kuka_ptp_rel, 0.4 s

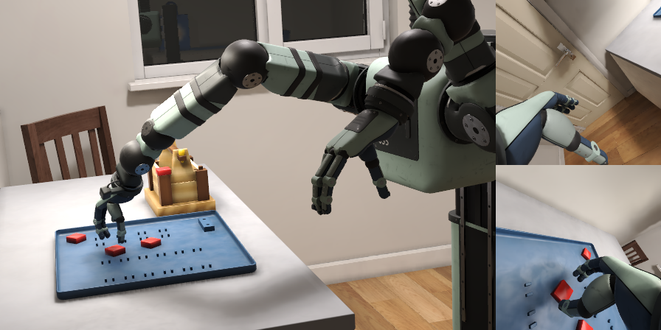R joints 112 -14 -38 83 -6 -20 74, 580 -393 45, 0 0 -100, 36 -93 0, 44, tips 12 11 104, 20 67 105, 5 67 105, -8 34 56. L joints 156 -13 -59 121 -56 -13 -14, 437 353 266, 0 0 -100, -100 0 0, 81, tips 13 10 103, 18 -89 104, 3 -89 105, -11 -90 102. Torso joints 682. Base. Camera 974 1257 554, -39 -90 -22, -91 41 -7

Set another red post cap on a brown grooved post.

R: PTP_REL {A1 -1.92, A2 0.19, A3 0.46, A4 -0.64, A5 1.47, A6 0.45, A7 1.28}
R: GRIP(43.9)
